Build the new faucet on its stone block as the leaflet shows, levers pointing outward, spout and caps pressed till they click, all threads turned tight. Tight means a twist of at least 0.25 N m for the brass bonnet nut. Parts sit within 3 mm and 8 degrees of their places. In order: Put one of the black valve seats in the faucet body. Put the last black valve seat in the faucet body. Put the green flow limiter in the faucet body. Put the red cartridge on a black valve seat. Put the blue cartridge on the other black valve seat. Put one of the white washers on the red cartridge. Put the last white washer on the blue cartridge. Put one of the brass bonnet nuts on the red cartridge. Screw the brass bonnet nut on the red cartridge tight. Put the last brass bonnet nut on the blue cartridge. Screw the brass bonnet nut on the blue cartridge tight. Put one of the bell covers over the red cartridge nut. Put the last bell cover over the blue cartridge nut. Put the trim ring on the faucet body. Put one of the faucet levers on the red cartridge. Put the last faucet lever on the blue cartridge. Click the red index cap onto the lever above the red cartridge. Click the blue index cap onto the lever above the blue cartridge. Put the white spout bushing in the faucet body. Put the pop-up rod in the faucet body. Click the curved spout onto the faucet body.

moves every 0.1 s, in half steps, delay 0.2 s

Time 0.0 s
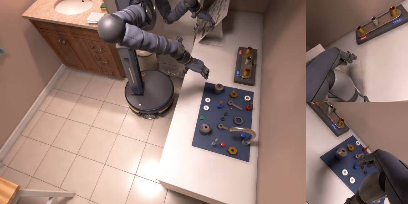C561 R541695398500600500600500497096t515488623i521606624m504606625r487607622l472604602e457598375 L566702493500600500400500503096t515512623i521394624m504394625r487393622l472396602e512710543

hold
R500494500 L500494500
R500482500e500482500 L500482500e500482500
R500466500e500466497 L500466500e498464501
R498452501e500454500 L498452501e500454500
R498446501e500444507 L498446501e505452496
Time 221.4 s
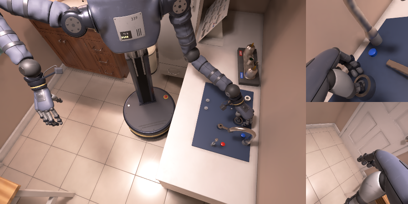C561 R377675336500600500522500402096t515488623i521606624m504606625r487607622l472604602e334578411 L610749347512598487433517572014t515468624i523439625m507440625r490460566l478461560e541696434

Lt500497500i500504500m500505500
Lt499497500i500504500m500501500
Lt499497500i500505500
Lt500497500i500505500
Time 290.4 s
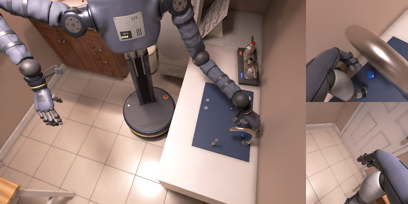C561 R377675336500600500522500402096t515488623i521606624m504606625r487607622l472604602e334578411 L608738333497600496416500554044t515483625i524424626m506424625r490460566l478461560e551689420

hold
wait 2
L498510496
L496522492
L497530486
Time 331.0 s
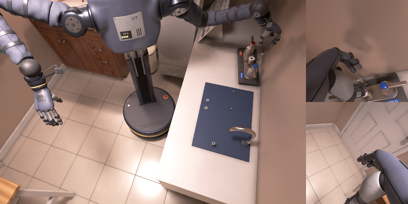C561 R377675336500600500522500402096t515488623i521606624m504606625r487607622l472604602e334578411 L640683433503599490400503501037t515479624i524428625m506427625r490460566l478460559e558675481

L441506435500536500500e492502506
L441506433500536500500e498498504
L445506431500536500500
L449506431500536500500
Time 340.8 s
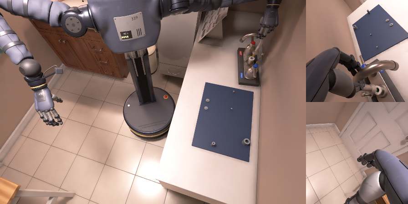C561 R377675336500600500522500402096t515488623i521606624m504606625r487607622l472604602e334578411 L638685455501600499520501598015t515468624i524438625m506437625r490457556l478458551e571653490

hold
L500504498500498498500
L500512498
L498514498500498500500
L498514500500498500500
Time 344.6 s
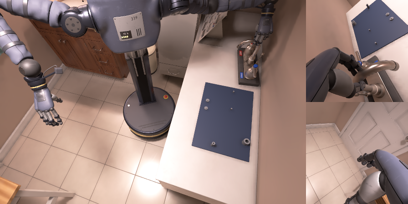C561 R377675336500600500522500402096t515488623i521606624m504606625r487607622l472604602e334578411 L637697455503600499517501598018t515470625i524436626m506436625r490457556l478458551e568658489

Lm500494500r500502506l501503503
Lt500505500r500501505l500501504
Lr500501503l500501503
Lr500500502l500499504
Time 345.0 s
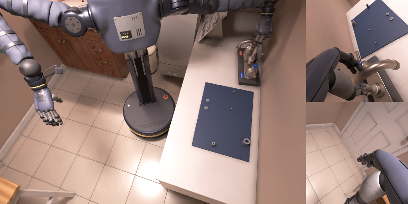C561 R377675336500600500522500402096t515488623i521606624m504606625r487607622l472604602e334578411 L638697455503600499517501598033t515477625i524430625m506429625r490459558l478460552e568658489

L502492500r500500502l501501504
L502480500r500500502l501501504
L498470500t500494500i500505500m500505500r500501504
L492464502500500496500
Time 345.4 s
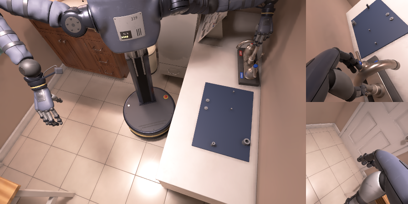C561 R377675336500600500522500402096t515488623i521606624m504606625r487607622l472604602e334578411 L638696455503600499517501598035t515478625i524428625m506428625r490459562l478460557e568658489

L484470503498500490500t500494500i500505500m500505500
L474486505497500484500t500495500i500505500m500505500
L468498504497500480500t500495500i500505500m500505500
L468502506497502480500t500495500i500505500m500505500
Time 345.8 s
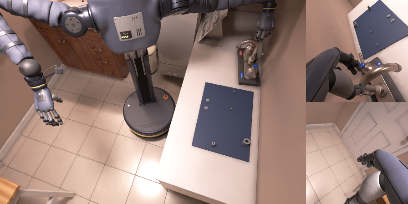C561 R377675336500600500522500402096t515488623i521606624m504606625r487607622l472604602e334578411 L636690455506600498517501598025t515473625i524433625m506433625r490460566l479461559e566658491

L468502506495502480500t500495500i500506500m500505500e443526521
L468504504495500478500t500495500i500506500m500505500
L466504504497500478500t500495500i500506500m500505500
L466504504497500480500t500495500i500506500m500506500
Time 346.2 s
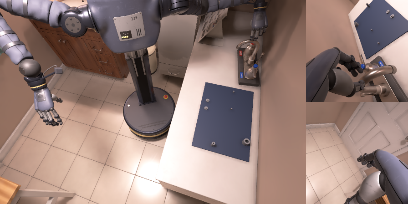C561 R377675336500600500522500402096t515488623i521606624m504606625r487607622l472604602e334578411 L630690456521598495518501598013t515467625i524439626m506439626r490460566l479461559e555664496

L472504505497500482500t500495500i500506500m500506500
L478502505497500486500t500494500m500506500
L486502503498502490500t500493497i499505498m500504498
Lt502479491i497511495m499510494r500499498l500499498
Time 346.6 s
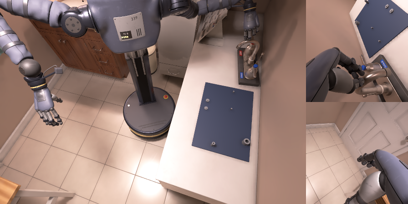C561 R377675336500600500522500402096t515488623i521606624m504606625r487607622l472604602e334578411 L624690457537593493518500598000t515461625i524447626m506446626r490460566l479461559e542670498

L500500500500500500500t503474488i496513494m499512493r500500497l501500497
Lt502483494i497508497m500507497l501499497
Lt501493498i499504499m500503499r500500497l501499497
Lt500500499i500502499m499500500r500500497l500500498
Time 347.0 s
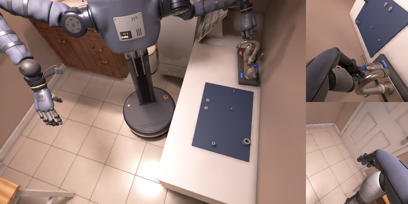C561 R377675336500600500522500402096t515488623i521606624m504606625r487607622l472604602e334578411 L622690458541591493519500598000t515455623i524450625m506450624r490460564l479461558e538671498

L500500500i500502499m499500500r500500497l500500498
Lr499499498l500499498
Ll500499499
L502502500
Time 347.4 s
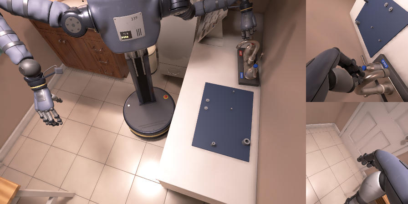C561 R377675336500600500522500402096t515488623i521606624m504606625r487607622l472604602e334578411 L622690458540591493518500598000t515457623i524449625m506449625r490460560l479460554e539671498

Ll500500501
L500502500r500499501
hold
L500500500
L502500500
L502508500
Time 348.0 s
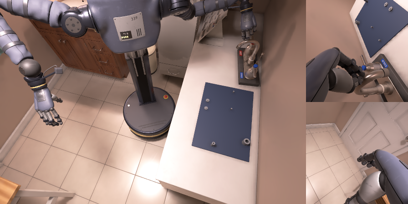C561 R377675336500600500522500402096t515488623i521606624m504606625r487607622l472604602e334578411 L622691458540591493518500598000t515457623i524449625m506449625r490459561l478459555e539671498

L504516498m500501500
L508518498
L512514497
L516508497
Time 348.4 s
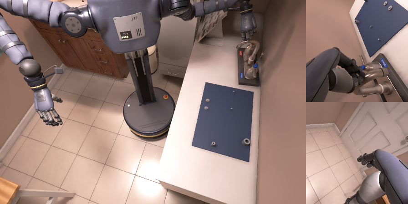C561 R377675336500600500522500402096t515488623i521606624m504606625r487607622l472604602e334578411 L623693458540591493518500598000t515457623i524449625m506449625r490459561l478459555e539672497

L522506497
L526512497t503480492i497510496m500506497
L526520499t505465481i495518492m499514492r500500499
L522528499t507456472i493522488m498519487r500499498l500500498
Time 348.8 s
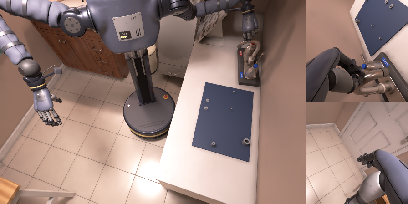C561 R376675336500600500522500402096t515488623i521606624m504606625r487607622l472604602e334578411 L625692457541591492519500598000t515458623i524450625m505451624r490459561l478459555e541671496

L524534499m498518488r500499497
L526536499t507461474m498517489l500499498
Lt504469482i495517491m499512492r500499498
Lt502478489i496513494m499505497r500500499
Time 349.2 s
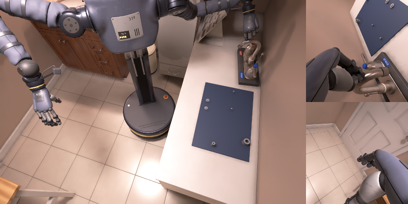C561 R375675336501600500522500402096t515488623i521606624m504606625r487607622l472604602e334578411 L626692457540591492519500598000t516454623i524450625m506453623r490458558l478459553e543671496

Lt502478489r500500501l501501500
L526530497t503471484i494517492m500507496
L512516499t505463475i491523488m499511493r499500500
L500498498t504468480i492521490m500507495r500500499
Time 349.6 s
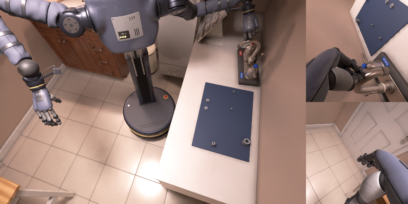C561 R375675336501600500522500402096t515488623i521606624m504606625r487607622l472604602e334578411 L626693457540591492519500598000t517452622i526449626m505459620r490458558l478459552e543671496

L498480504t504482488i493516492m500504497r500500499l500499500
L488466509500498500500t503485491i495513494m500502499
L461458518500488498500t502499498i498503498m500491503r500501502l500500501
R494502500 L437458527500476498500t500526505i501484502m501476506r500501505l501501504
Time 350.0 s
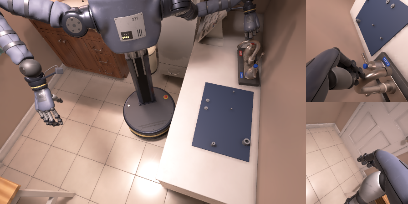C561 R378674336500600500522500402096t515488623i521606624m504606625r487607622l472604602e334578411 L626691457540591493518500598000t515443619i524452625m505460619r490458558l478459552e542671497

L420462534500468500500t500544506i501468501m500458506r500501504l501502506
L414466536500466500500t500543507i501466502m501460508r500503504l500501503
R502500500 L412468540500466500500t499543507i500474501r500502503l500500502
L410466542500464502500i499490499m501489500r500501503l500500502
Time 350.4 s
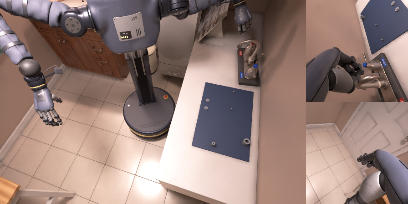C561 R377675336500600500522500402096t515488623i521606624m504606625r487607622l472604602e334578411 L612682463541591500500500600014t516464623i525433626m505437623r490459562l479460557e530671500

L414468538500464502500e408502489
R498500500 L428474530500468500500r500499501e429514476
L465490514500480500500m500499500r500499501e469522474
L498504500500490502500e503522480
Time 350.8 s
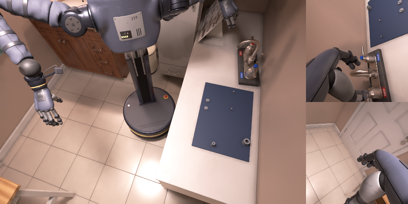C561 R377675336500600500522500402096t515488623i521606624m504606625r487607622l472604602e334578411 L593675472540591511474500596059t515490625i524416626m506416625r490461565l479460559e508672501

L512508497
hold
hold
hold
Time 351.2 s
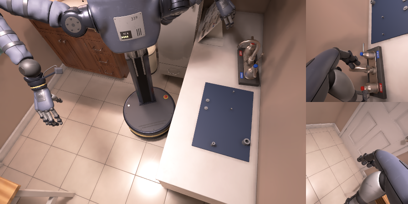C561 R377674336500600500522500402096t515488623i521606624m504606625r487607622l472604602e334578411 L591675473538591514467500594060t515491625i524416626m506416625r490460566l479460559e505676496

hold
hold
hold
hold
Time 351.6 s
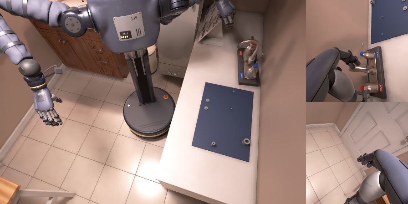C561 R377675336500600500522500402096t515488623i521606624m504606625r487607622l472604602e334578411 L591675473539591514467500594060t515491625i524416626m506416625r490460566l479460559e505676496

hold
hold
hold
hold
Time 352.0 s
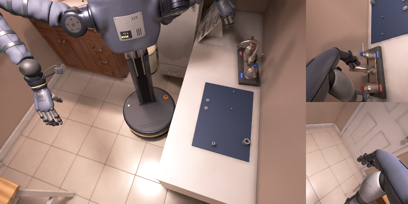C561 R377675336500600500522500402096t515488623i521606624m504606625r487607622l472604602e334578411 L591675473538591514467500594060t515491625i524416626m506416625r490460566l479460559e505676496

hold
hold
hold
hold
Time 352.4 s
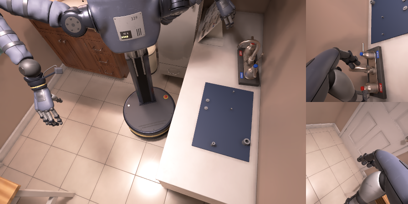C561 R377675336500600500522500402096t515488623i521606624m504606625r487607622l472604602e334578411 L591675473538591514467500594060t515491625i524416626m506416625r490460566l479460559e505676496

hold
hold
hold
hold
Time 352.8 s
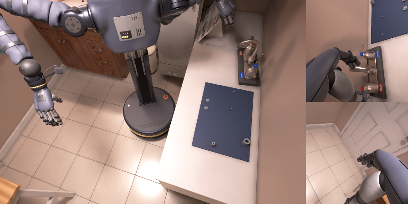C561 R377675336500600500522500402096t515488623i521606624m504606625r487607622l472604602e334578411 L591675473538591514467500594060t515491625i524416626m506416625r490460566l479460559e505676496

done
